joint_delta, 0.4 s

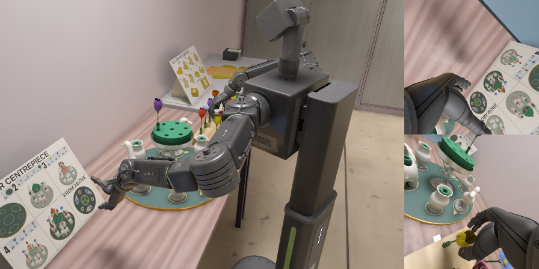R joints 92 65 -113 110 92 -33 -13, 487 -217 132, 1 1 -100, 61 79 1, 41, tips 13 12 105, 20 66 106, 5 65 105, -8 33 55, -18 32 50. L joints 83 119 -109 121 60 -29 -153, 359 542 166, 96 17 -22, 21 3 98, 81, tips 13 12 103, 17 -91 104, 4 -92 105, -11 -92 102, -23 -90 84. Torso joints 755. Base. Camera -456 1015 864, 57 -67 -48, -75 -66 3

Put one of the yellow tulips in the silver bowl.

R486495493493492518498485t500507500i500490500m500492500r500500499l500500499 Lt500500500i500500500m500501500r500500500l500500500 B500500500
